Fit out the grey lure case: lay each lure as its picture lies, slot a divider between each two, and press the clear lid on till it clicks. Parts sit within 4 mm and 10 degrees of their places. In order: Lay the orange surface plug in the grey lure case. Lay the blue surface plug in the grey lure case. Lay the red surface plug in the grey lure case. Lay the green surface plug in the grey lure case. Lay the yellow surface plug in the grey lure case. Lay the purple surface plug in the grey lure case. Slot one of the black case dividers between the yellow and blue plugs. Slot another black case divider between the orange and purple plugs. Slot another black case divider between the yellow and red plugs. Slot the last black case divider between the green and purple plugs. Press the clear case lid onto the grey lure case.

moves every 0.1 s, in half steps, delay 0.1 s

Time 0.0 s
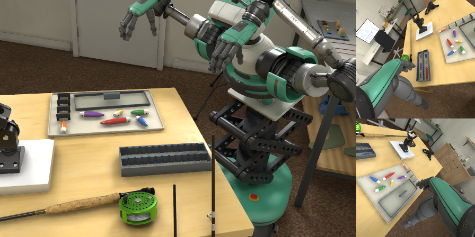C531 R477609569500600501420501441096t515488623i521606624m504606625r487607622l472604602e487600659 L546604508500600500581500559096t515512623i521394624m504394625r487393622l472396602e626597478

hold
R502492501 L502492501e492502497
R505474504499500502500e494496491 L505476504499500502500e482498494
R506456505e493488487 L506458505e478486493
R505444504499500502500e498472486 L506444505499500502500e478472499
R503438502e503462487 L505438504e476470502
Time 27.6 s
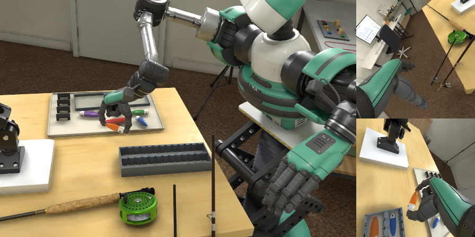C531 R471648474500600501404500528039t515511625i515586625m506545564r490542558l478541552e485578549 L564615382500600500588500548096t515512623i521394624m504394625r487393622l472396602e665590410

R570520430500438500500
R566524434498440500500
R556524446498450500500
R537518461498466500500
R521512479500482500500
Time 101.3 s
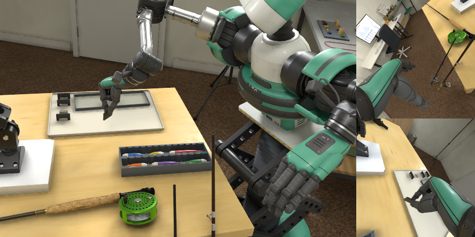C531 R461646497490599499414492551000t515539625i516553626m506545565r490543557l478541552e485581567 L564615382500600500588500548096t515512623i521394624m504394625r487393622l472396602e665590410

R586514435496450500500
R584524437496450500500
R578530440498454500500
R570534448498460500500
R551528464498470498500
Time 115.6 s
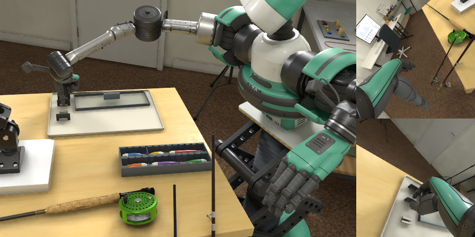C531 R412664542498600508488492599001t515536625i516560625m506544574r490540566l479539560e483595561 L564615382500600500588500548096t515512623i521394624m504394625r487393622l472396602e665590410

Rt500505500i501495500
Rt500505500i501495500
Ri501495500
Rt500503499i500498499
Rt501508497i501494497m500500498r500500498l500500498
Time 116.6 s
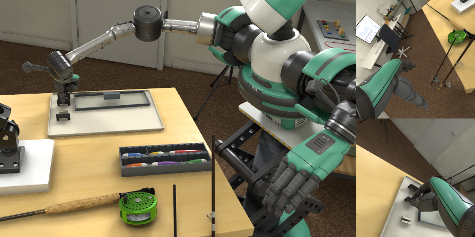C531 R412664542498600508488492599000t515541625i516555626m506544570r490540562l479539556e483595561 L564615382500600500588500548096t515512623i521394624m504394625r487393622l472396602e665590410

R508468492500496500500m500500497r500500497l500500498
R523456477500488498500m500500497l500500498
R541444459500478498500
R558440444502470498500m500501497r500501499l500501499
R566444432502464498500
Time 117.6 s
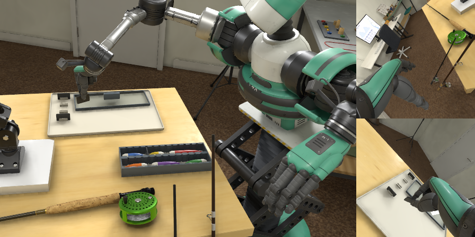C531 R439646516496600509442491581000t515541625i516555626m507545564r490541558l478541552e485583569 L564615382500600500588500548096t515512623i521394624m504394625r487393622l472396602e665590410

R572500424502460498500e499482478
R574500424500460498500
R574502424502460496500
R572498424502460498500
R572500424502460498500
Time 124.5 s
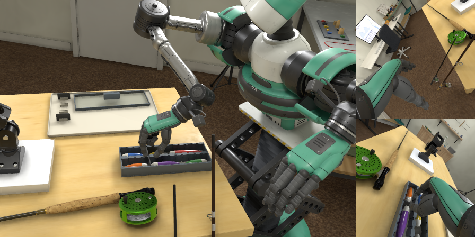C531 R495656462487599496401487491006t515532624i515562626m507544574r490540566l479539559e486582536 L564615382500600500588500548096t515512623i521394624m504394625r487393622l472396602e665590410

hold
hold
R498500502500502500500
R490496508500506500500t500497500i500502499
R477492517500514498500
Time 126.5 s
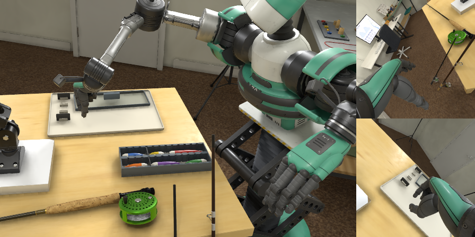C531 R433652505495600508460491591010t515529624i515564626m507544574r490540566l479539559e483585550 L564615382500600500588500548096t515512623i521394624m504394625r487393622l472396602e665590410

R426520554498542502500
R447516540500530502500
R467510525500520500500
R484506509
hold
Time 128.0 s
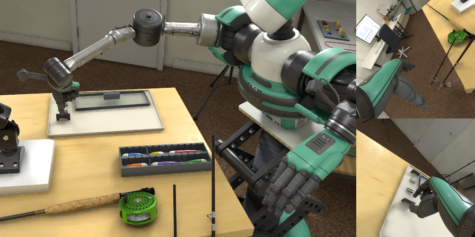C531 R418661517498600508488492599010t515529624i515564626m507544574r490540566l479539559e483594543 L564615382500600500588500548096t515512623i521394624m504394625r487393622l472396602e665590410

R500524502
R500512500
hold
hold
Rt500502501i500496500
Rt500504501i500494500
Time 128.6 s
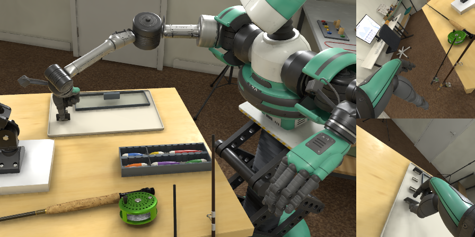C531 R418664518498600508488492599009t515529624i515563626m507544574r490540566l479539559e483596543 L564615382500600500588500548096t515512623i521394624m504394625r487393622l472396602e665590410

Rt500505500
Rt500506500i501494500
Rt500506500i501494500
Rt500505500i501494500
Rt500505500i501495500
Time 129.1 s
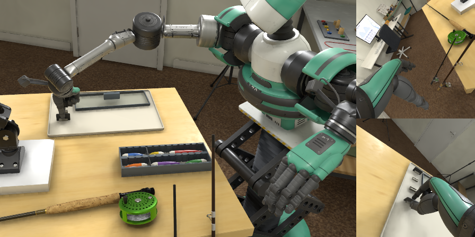C531 R418664518498600508488492599000t515536625i516555626m507544574r490540566l479539559e483596543 L564615382500600500588500548096t515512623i521394624m504394625r487393622l472396602e665590410

Rt500506499i500496499
Rt500504499i500495499
Rt501507497i501491497m500500497r500501498l500500498
Rt501507497r500500497
Rt501510497i501491497m500500497l501500497
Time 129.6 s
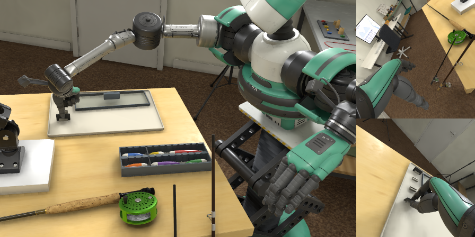C531 R418664518498600508488492599000t515537625i517551625m507544572r490540564l479539558e483596543 L564615382500600500588500548096t515512623i521394624m504394625r487393622l472396602e665590410

Rt501510497i501493498m500500497r500500497
Rm500500497r500500497l501501498
Rm500500497l500500498
R500498500m500500497r500500497l500500498
R502488500m500500497l500500498
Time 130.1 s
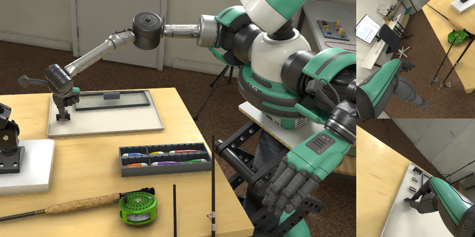C531 R418664518498600508488492599000t515538625i517551626m507544568r490540560l479539555e483596543 L564615382500600500588500548096t515512623i521394624m504394625r487393622l472396602e665590410

R504476498
R518462491500492500500m500500498r500501499l500501499
R537452483500482500500
R559444472500470502500
R577442464500462502500r500501499l500501499
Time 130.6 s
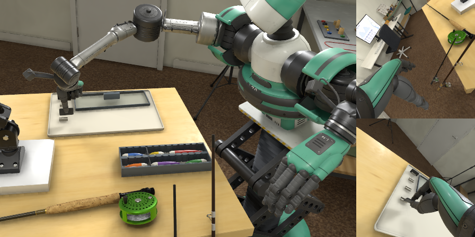C531 R423656515497600508480492598000t515538625i517551626m507544565r490541558l478540553e483591548 L564615382500600500588500548096t515512623i521394624m504394625r487393622l472396602e665590410

R591450459500456502500
R597464455498452502500
R602482451498450502500
R602492449498448500500
R604498449500448500500e506480510
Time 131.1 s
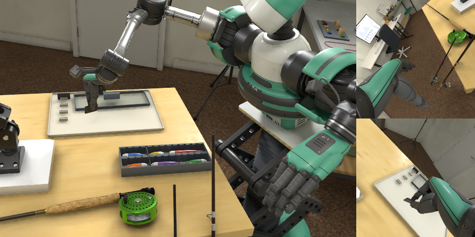C531 R450646503491600503439492579000t515538625i517551626m507544565r490541558l478541552e485580562 L564615382500600500588500548096t515512623i521394624m504394625r487393622l472396602e665590410

R604500449498448500500
R604500451498448500500
R604500451498448500500
R602502451498448500500
R602508451498448500500
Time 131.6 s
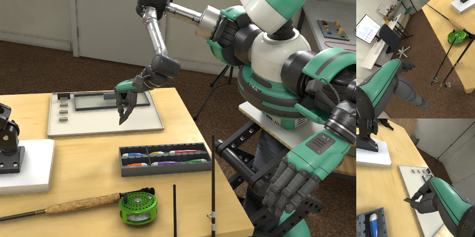C531 R477646491489599497410492543000t515538625i517551626m507544565r490541558l478541552e485577561 L564615382500600500588500548096t515512623i521394624m504394625r487393622l472396602e665590410

R600514451496450500500
R600522453496450500500
R591530457498454498500e497500454
R581536463498458498500
R559530472498470498500
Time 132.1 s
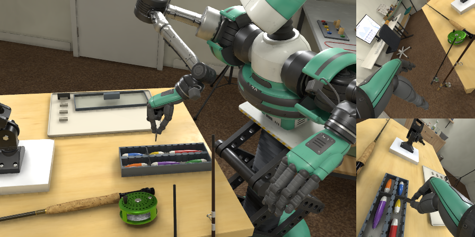C531 R499652481492599492400492505000t515538625i517551626m507544565r490541558l478541552e485577552 L564615382500600500588500548096t515512623i521394624m504394625r487393622l472396602e665590410

R537520481498480498500
R516508493
R506502498
hold
Rt502510497r499501500
hold
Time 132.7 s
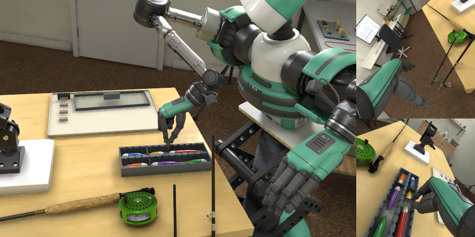C531 R506655478494599490401493493000t515538625i517551626m507544565r490541558l478541552e485578546 L564615382500600500588500548096t515512623i521394624m504394625r487393622l472396602e665590410

R498502500500500498500
R496504500502500494500
R496504500502500492500
R496502498502502492500
R498504500
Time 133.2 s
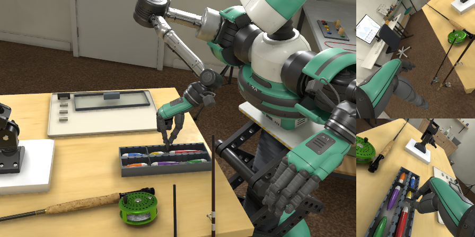C531 R506656477497600491400496493000t515538625i517551626m507544565r490542558l478541552e485578547 L564615382500600500588500548096t515512623i521394624m504394625r487393622l472396602e665590410

R498506500
R500506500
R500506500
R500504502
R500502504
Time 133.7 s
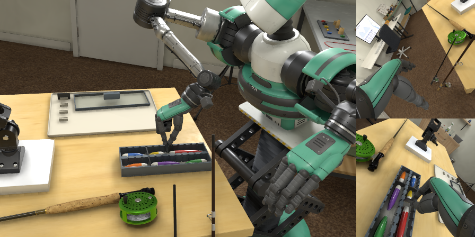C531 R506658477499600491400498494000t515538625i517551626m507544565r490542558l478541552e485580547 L564615382500600500588500548096t515512623i521394624m504394625r487393622l472396602e665590410

R500502502504500500500
R500502500506500500500
R500502498510500500500
R502504496510500502500
R502506496510500502500
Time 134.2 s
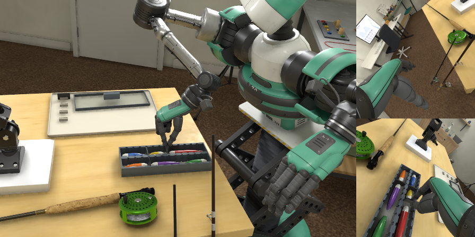C531 R505658478499600495400498494000t515538625i517551626m507544565r490542558l478541552e485579546 L564615382500600500588500548096t515512623i521394624m504394625r487393622l472396602e665590410

R500506498
hold
hold
hold
R500502498
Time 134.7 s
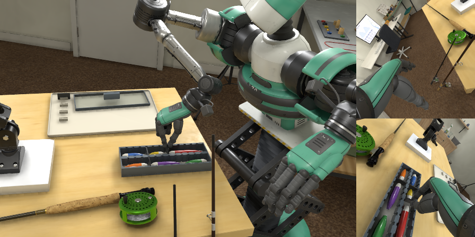C531 R506659477498600500400498493000t515538625i517551626m507544565r490542558l478541552e485580542 L564615382500600500588500548096t515512623i521394624m504394625r487393622l472396602e665590410

R500506498
R500510500
R500512502
R500512500
R500510500
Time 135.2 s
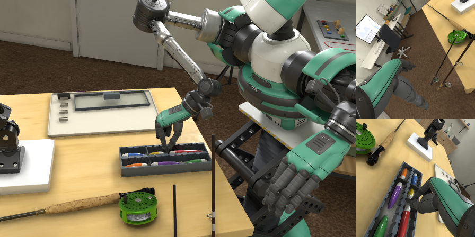C531 R506662477498600500400498493000t515538625i517551626m507544565r490542558l478541552e485581542 L564615382500600500588500548096t515512623i521394624m504394625r487393622l472396602e665590410

R500506500
hold
hold
hold
R500492500
R500482500
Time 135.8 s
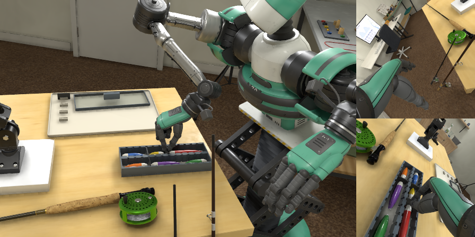C531 R506663477498600500400498493000t515538625i517551626m507544565r490542558l478541552e485581541 L564615382500600500588500548096t515512623i521394624m504394625r487393622l472396602e665590410

R500472500
R500468500
R500470500
R500476502502500500500
R500486500
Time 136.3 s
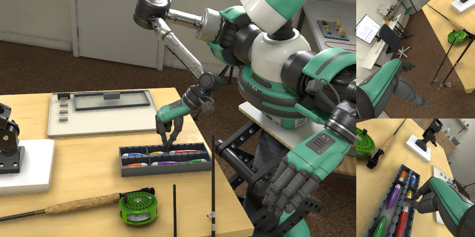C531 R505656477498600500400498493000t515538625i517551626m507544565r490542558l478541552e485578543 L564615382500600500588500548096t515512623i521394624m504394625r487393622l472396602e665590410

hold
hold
hold
R502500502496500500500
R502500502492498502500
R502500504486498504500
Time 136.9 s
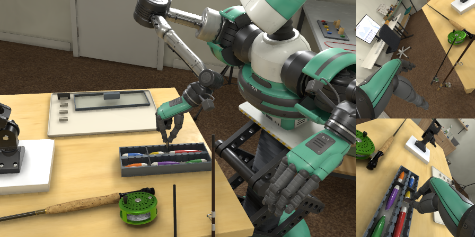C531 R506655477497600499400497493000t515538625i517551626m507544565r490542558l478541552e485578544 L564615382500600500588500548096t515512623i521394624m504394625r487393622l472396602e665590410

R502500504484498503500
R502502504488498502500
R502504502494500502500
R500504500
hold
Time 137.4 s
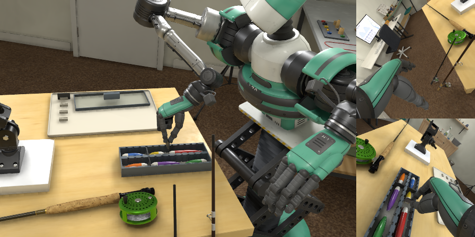C531 R506655477495599489400495493000t515538625i517551626m507544565r490542558l478541552e485579547 L564615382500600500588500548096t515512623i521394624m504394625r487393622l472396602e665590410

hold
hold
R500502502498498500500
R500504502
R500506502498500498500
R500506500
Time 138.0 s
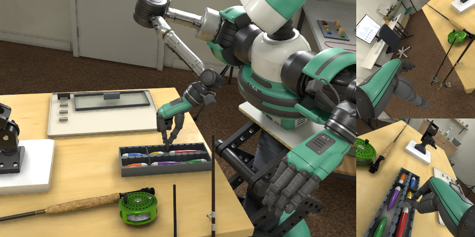C531 R506656477495599489400495492000t515538625i517551626m507544565r490542558l478541552e485579548 L564615382500600500588500548096t515512623i521394624m504394625r487393622l472396602e665590410

R500506500
R500504500
R500502502
R500502504
R500502502502500502500
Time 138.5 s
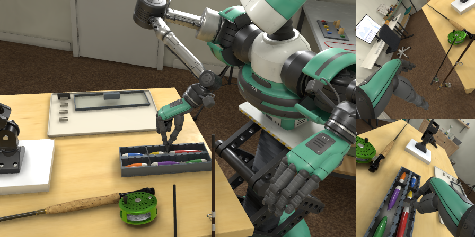C531 R506657478496599488400495492000t515538625i517551626m507544565r490542558l478541552e484580548 L564615382500600500588500548096t515512623i521394624m504394625r487393622l472396602e665590410

R500502500506500502500
R502504498510500502500
R502504496510500502500
R502504496508500500500
R500504496506500500500
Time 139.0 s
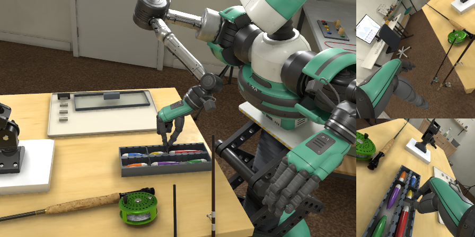C531 R506659478494600494401494492000t515538625i517551626m507544565r490542558l478541552e485580544 L564615382500600500588500548096t515512623i521394624m504394625r487393622l472396602e665590410

R500504498
hold
hold
hold
R500502500
R500506500
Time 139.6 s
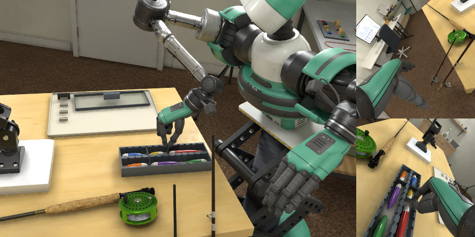C531 R506659477494600496401494492000t515538625i517551626m507544565r490542558l478541552e485580543 L564615382500600500588500548096t515512623i521394624m504394625r487393622l472396602e665590410

R500510500
R500512500
R500512500
R500510502
R500506500
